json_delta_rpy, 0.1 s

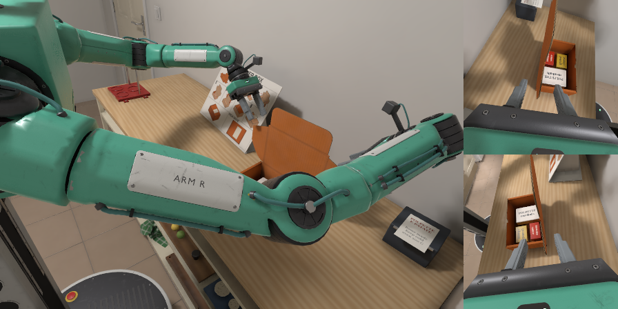R 750 -245 1061, -22 67 -71, 96 29 -1, 51. L 661 81 1059, 18 -68 -71, -96 -28 3, 51. Base. Camera 209 -625 1474, 38 73 -57, 90 -43 5

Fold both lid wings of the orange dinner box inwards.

{"right": {"position": {"x": 0.4, "y": -0.2, "z": -2.1}, "grip": 0.39}, "left": {"position": {"x": 0.0, "y": 0.5, "z": -0.9}, "rotation": {"roll": -0.1, "pitch": 0.2, "yaw": 0.0}, "grip": 0.40}}
